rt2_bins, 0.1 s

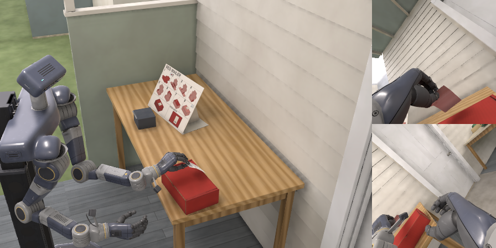R 388 -278 906, 67 73 -8, 74 -68 0, 41, tips 15 19 125, 21 74 126, 4 75 125, -12 75 122, -27 77 109. L 620 -37 960, 85 32 -42, -40 -15 -91, 0, tips 15 -42 124, 20 -53 125, 4 -52 125, -12 -48 120, -28 -51 109. Base. Camera 388 -1496 2085, 13 84 -52, 99 -15 0

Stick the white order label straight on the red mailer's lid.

0 128 128 128 128 128 128 146 128 128 128 128 128 128 128 128 128 128 128 128 128 128 128 127 128 123 128 128 128 255 128 128 128 128 128 128 128 128 128 128 128 128 128 128 128 128 128 128
